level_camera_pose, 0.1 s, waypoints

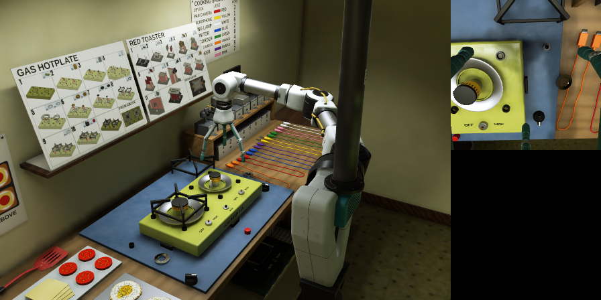R -17 765 1520, -2 100 1, 89 2 45, 175, tips 0 -95 199, 82 47 200, -82 47 200. Base. Camera 914, 0 44 90, 100 1 0
R496691630498600501589502545175t500500500i500500500m500500500 B500500500

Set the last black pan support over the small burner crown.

R490694634496600502593504463175 B500500499
